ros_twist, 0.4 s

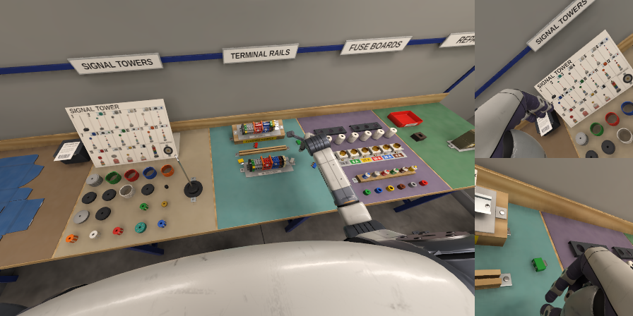R 573 -404 82, 15 0 -99, 80 -59 12, 0, tips 15 38 124, 16 55 125, 6 44 74, -10 40 66, -21 39 59. L 378 506 522, 0 0 -100, -100 0 0, 96, tips 15 12 123, 21 -106 124, 4 -106 125, -13 -107 122, -28 -104 102. Base. Head -9 54. Camera 122 -11 703, 58 -9 -81, -15 -99 0

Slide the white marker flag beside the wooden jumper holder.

right_twist: {linear: {x: -0.031, y: 0.030, z: -0.016}, angular: {x: 0.28, y: 0.08, z: 0.18}}
right_gripper: {position: 0.028}
right_thumb: {thumb_x: 0.000, thumb_y: -0.051, thumb_z: 0.000}
right_index: {index_x: -0.002, index_y: 0.054, index_z: -0.001}
right_middle: {middle_x: 0.000, middle_y: 0.000, middle_z: 0.000}
right_ring: {ring_x: 0.000, ring_y: 0.000, ring_z: 0.000}
right_little: {little_x: 0.000, little_y: 0.000, little_z: 0.000}
left_twist: {linear: {x: 0.000, y: 0.000, z: 0.000}, angular: {x: 0.00, y: 0.00, z: 0.00}}
left_gripper: {position: 0.096}
left_thumb: {thumb_x: 0.000, thumb_y: 0.000, thumb_z: 0.000}
left_index: {index_x: 0.000, index_y: 0.000, index_z: 0.000}
left_middle: {middle_x: 0.000, middle_y: 0.000, middle_z: 0.000}
left_ring: {ring_x: 0.000, ring_y: 0.000, ring_z: 0.000}
left_little: {little_x: 0.000, little_y: 0.000, little_z: 0.000}
cmd_vel: {linear: {x: 0.000, y: 0.000}, angular: {z: 0.000}}
head: {pan: 0.00, tilt: 0.00}
